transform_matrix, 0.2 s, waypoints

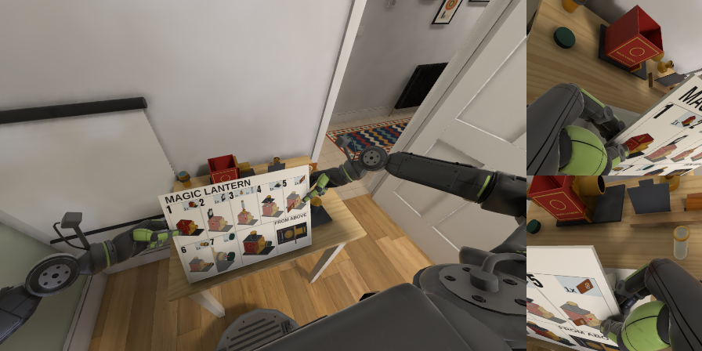R 396 -253 963, -31 77 -56, 87 -2 -50, 0, tips 15 39 124, 24 51 125, 7 51 126, -10 40 58, -21 40 53. L 403 134 962, -15 -97 -21, -87 3 49, 0, tips 16 -39 124, 25 -51 125, 9 -51 125, -10 -41 58, -21 -40 53. Base. Head -18 45. Camera 114 -13 1416, 66 -23 -72, -32 -95 1
right matrix: 0.390 0.869 -0.305 0.396 0.638 -0.016 0.770 -0.253 0.664 -0.495 -0.560 0.963; gripper: 0.000; thumb: 0.015 0.039 0.124; index: 0.024 0.051 0.125; middle: 0.007 0.051 0.126; ring: -0.010 0.040 0.058; little: -0.021 0.040 0.053
left matrix: 0.468 -0.871 -0.147 0.403 -0.254 0.026 -0.967 0.134 0.846 0.490 -0.209 0.962; gripper: 0.000; thumb: 0.016 -0.039 0.124; index: 0.025 -0.051 0.125; middle: 0.009 -0.051 0.125; ring: -0.010 -0.041 0.058; little: -0.021 -0.040 0.053
base: 0.000 0.000 0.000
head: -0.321 0.790

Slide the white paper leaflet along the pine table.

right matrix: 0.390 0.868 -0.308 0.360 0.636 -0.013 0.771 -0.253 0.666 -0.497 -0.557 0.964; thumb: 0.018 0.066 0.112; index: 0.020 0.040 0.119; middle: 0.005 0.037 0.117; ring: -0.010 0.041 0.058; little: -0.021 0.041 0.052
left matrix: 0.468 -0.871 -0.148 0.367 -0.254 0.028 -0.967 0.135 0.847 0.490 -0.208 0.962; thumb: 0.018 -0.066 0.111; index: 0.020 -0.038 0.119; middle: 0.005 -0.040 0.118; ring: -0.010 -0.041 0.057; little: -0.021 -0.040 0.052
